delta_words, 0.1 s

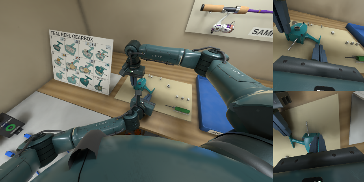R -14 424 432, 0 100 0, -93 0 36, 5. L 70 449 356, 43 34 84, 89 0 -46, 2. Base. Head -20 49. Camera 478, 0 75 66, 100 0 0

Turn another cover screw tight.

R down 3 tipaway 1 cw 29 close 5 L right 0 open 1 B500500500
